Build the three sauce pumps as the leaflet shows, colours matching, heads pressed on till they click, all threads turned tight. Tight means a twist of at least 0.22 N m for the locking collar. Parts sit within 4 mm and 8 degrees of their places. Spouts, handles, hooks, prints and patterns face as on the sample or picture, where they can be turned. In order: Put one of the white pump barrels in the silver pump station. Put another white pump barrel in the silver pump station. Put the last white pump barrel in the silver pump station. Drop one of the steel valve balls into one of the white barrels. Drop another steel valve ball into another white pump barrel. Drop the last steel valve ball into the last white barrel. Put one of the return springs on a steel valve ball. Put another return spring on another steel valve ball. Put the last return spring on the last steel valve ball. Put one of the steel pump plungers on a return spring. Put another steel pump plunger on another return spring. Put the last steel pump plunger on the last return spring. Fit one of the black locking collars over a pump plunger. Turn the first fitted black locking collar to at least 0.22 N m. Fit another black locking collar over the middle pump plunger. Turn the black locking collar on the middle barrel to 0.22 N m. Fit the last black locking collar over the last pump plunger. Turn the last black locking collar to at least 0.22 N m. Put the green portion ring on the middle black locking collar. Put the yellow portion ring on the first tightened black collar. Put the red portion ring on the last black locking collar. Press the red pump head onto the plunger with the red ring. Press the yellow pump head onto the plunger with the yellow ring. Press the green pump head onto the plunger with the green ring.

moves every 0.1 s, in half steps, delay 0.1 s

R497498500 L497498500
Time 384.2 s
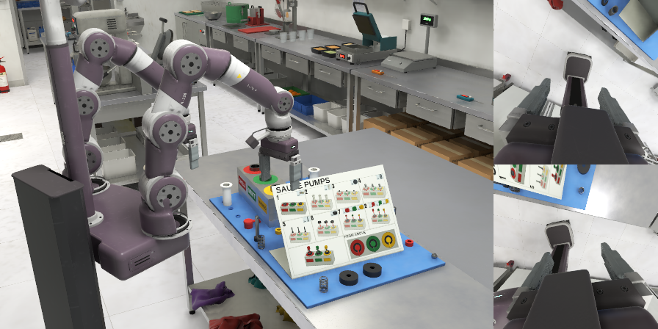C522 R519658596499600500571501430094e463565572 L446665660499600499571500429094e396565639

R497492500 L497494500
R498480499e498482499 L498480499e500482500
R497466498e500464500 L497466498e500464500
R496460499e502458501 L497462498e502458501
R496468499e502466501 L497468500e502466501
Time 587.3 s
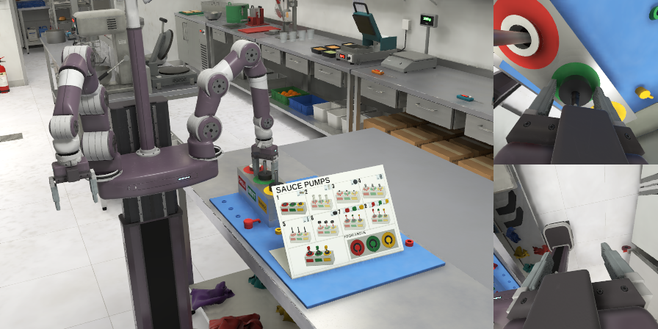C522 R374675613500600501408501462094e373581672 L514722759500600500589500455072e500596751

L500498500500432498500
hold
L498500500500496500500
L498500500500500500478
hold
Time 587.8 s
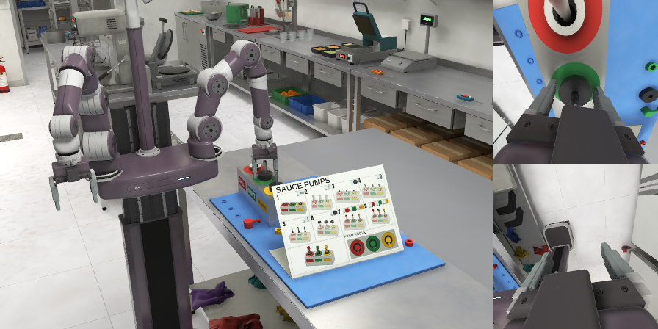C522 R374675613500600501408501462094e373581672 L514722759500600500600500504072e500596751

hold
hold
L500498500500504500500
L500498500500536500490
L500498500500576500500
L500498500500598500500
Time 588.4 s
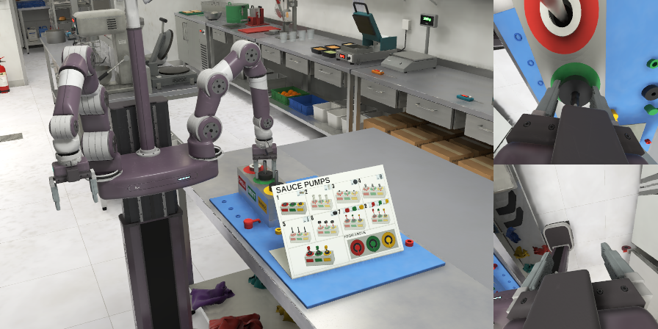C522 R374675613500600501408501462094e373581672 L514722759500600500600500493058e500596751

L498498500500604500500
L498498500500604500500
L498498500502604500500
L498498500502604500500
L498498500502604500500
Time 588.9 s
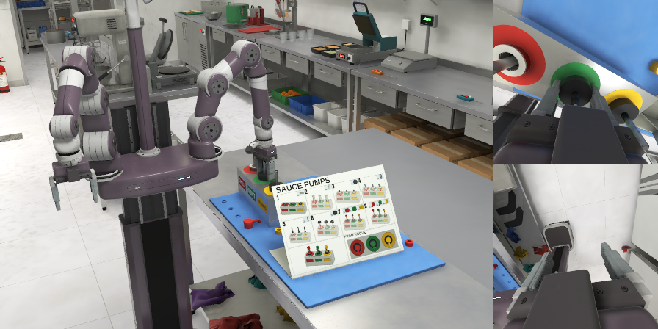C522 R374674613500600501408501462094e373581672 L515722759500600500551499414058e500597751

L498498500502604500500
L498498500502604500500
L498498502502604500500
L498498502502604500500
L498498502502604500500
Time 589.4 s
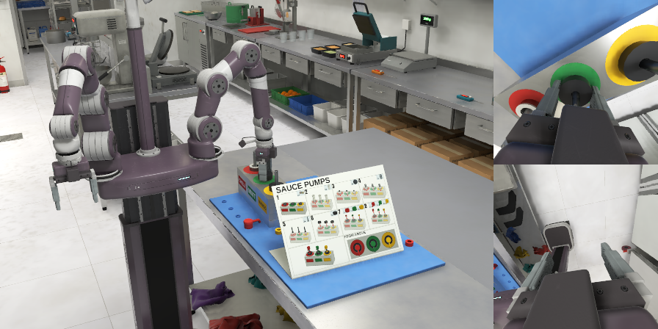C522 R374674613500600501408501462094e373581672 L515722758500600499457499410058e500597752

L498498502502604498500
L498498502502604498500
L498498502502604498500
L498498502502604498500
L500498502502602498500
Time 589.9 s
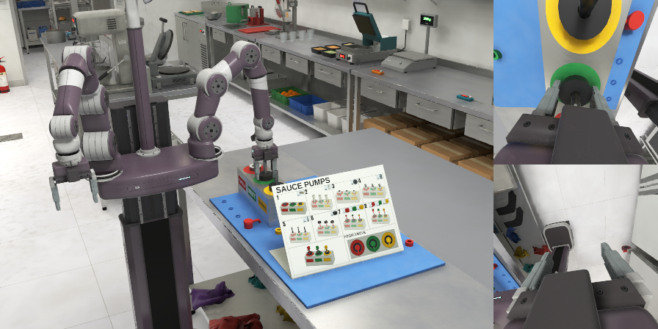C522 R374675613500600501408501462094e373581672 L514722758499600499401499486058e499597751

L500498502502602498500
L500498502502600496500
L500498502500568496500
L500498502500528498500
hold
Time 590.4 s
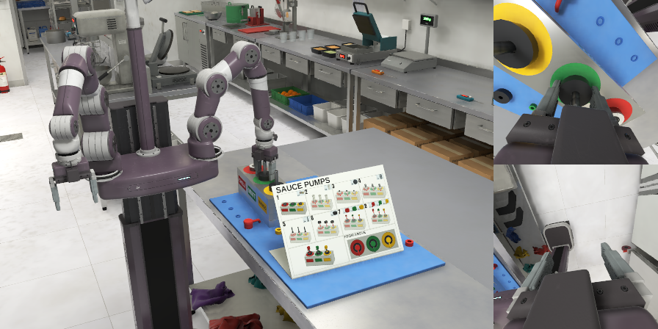C522 R374675613500600501408501462094e373581672 L514722758499600500425499566058e500597751

hold
L498498502500500500500
hold
hold
hold
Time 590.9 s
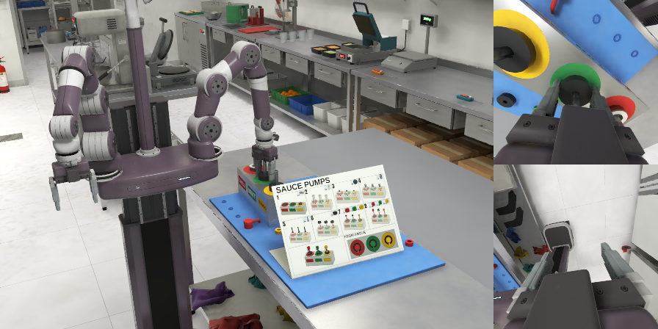C522 R374675613500600501408501462094e373581672 L514722758499600500428499569058e500597751

L498498502500498500515
hold
L498500500
L500500500500470498500
L500498500500428498500
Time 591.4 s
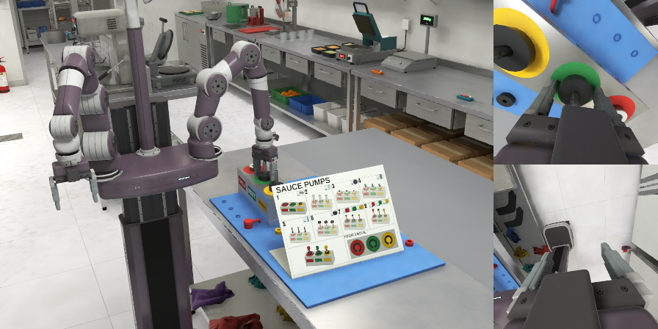C522 R374674613500600501408501462094e373581672 L514722759499600500426499567073e500597751

L498498500498402498500
L498498500498396498500
L500498500500398500500
L500498500500398500500
L500500498500396500500
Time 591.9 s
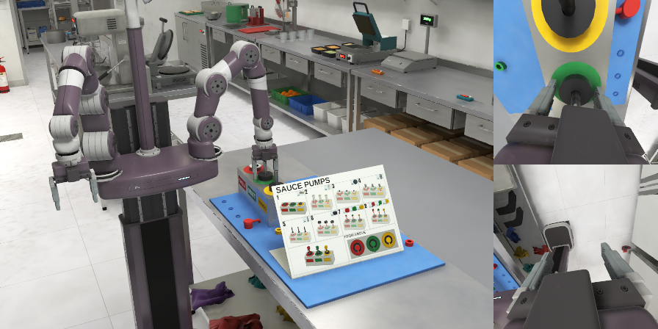C522 R374675613500600501408501462094e373581672 L514722759500600500402500482073e499597751

L498500498500396500500
L498498500498398500500
L498498500498396500500
L500498500500396500500
L500498500500396500500
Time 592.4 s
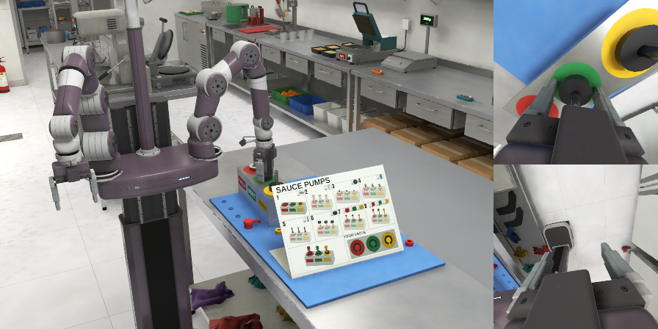C522 R374675613500600501408501462094e373581672 L514722759500600500460500408073e499597751

L498500500500396500500
L498500500500396500500
L500498500500396498500
L500498500498396498500
L498498500498396500500
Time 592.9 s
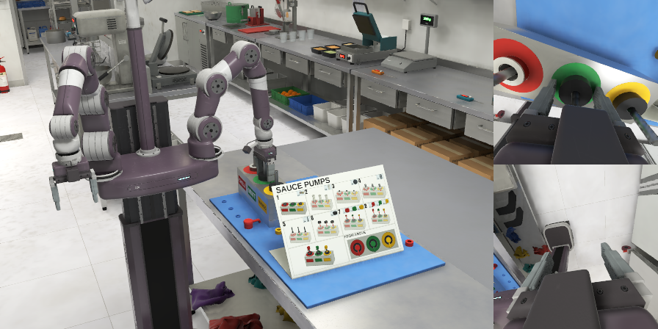C522 R374675613500600501408501462094e373581672 L514722759500600500554500416073e499597751

L498498500500398500500
L500500500500424500500
L500500500500466500500
L498498500500492500500
hold
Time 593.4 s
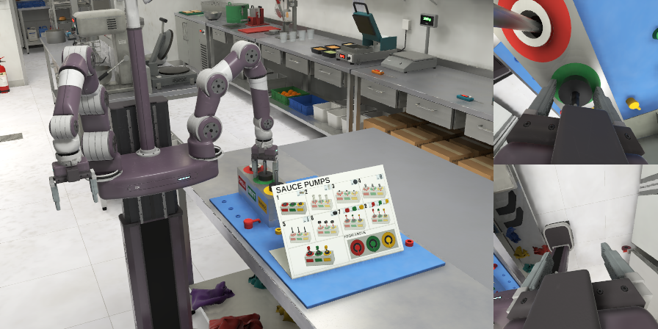C522 R374675613500600501408501462094e373581672 L514722759500600500594500465073e500597751

hold
L500500500500502500478
hold
hold
hold
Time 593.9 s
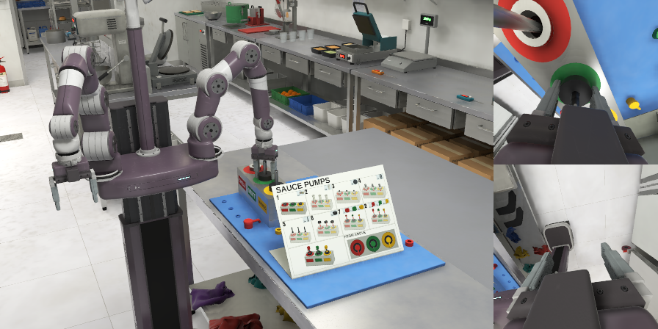C522 R374675613500600501408501462094e373581672 L514722759500600500594500465058e500597751

hold
L498498500500524500500
L498498500500564500490
L498498500500588500500
L498498500500594500500
L498498500500596500500
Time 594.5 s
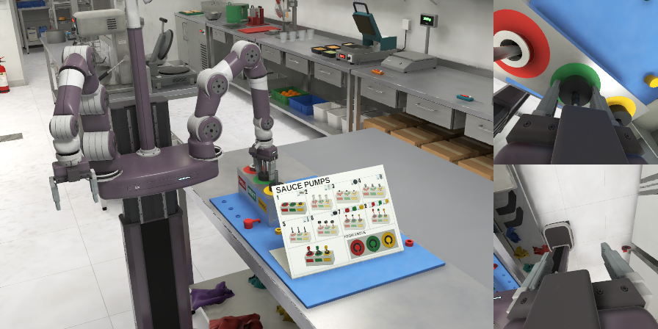C522 R374674613500600501408501462094e373581672 L514722759500600500566500425057e500597751

L498498500500596500500
L498498500500596500500
L498498500500596500500
L498498500502596500500
L498498502502596500500
